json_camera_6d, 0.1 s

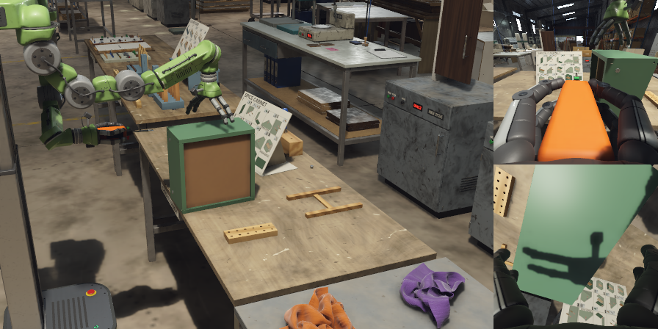R -142 -174 2125, -1 92 39, -78 -25 58, 126, tips 18 -98 130, 18 98 132, -18 96 132, -18 -98 132. L -489 -125 2163, 91 -11 40, 41 37 -83, 34, tips 18 26 146, 18 -24 146, -18 -25 146, -18 26 146. Base. Camera 988, 0 -92 -39
{"right": {"position": [-0.142, -0.174, 2.125], "rotation": [-0.631, 0.301, -0.715, -0.775, -0.252, 0.579], "gripper": 0.126, "thumb": [0.018, -0.098, 0.130], "index": [0.018, 0.098, 0.132], "middle": [-0.018, 0.096, 0.132], "ring": [-0.018, -0.098, 0.132]}, "left": {"position": [-0.489, -0.125, 2.163], "rotation": [0.057, -0.922, -0.384, 0.414, 0.372, -0.831], "gripper": 0.034, "thumb": [0.018, 0.026, 0.146], "index": [0.018, -0.024, 0.146], "middle": [-0.018, -0.025, 0.146], "ring": [-0.018, 0.026, 0.146]}, "base": [0.000, 0.000, 0.000]}

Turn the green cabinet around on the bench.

{"right": {"position": [-0.139, -0.171, 2.118], "rotation": [-0.770, 0.241, -0.590, -0.638, -0.300, 0.709], "gripper": 0.126, "thumb": [0.018, -0.097, 0.130], "index": [0.018, 0.098, 0.131], "middle": [-0.018, 0.098, 0.131], "ring": [-0.018, -0.098, 0.131]}, "left": {"position": [-0.489, -0.126, 2.163], "rotation": [0.058, -0.923, -0.381, 0.414, 0.370, -0.832], "gripper": 0.019, "thumb": [0.018, -0.005, 0.132], "index": [0.019, 0.018, 0.124], "middle": [-0.017, 0.018, 0.123], "ring": [-0.017, -0.018, 0.121]}, "base": [0.000, 0.000, 0.000]}
